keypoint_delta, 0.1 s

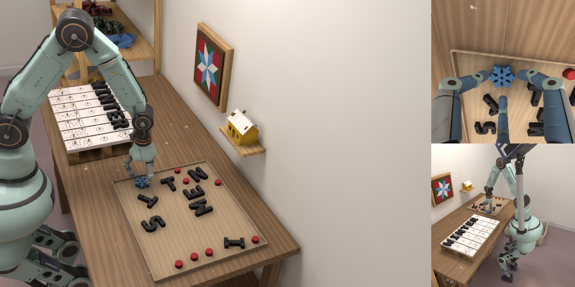R -168 1027 1201, -1 100 1, 100 1 6, 57, tips 0 -37 146, 32 18 146, -32 18 146. Base. Camera 1077, 6 58 81, 100 -9 0

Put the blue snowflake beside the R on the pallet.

R500502500496500498505500499t500500500i500500500m500500500
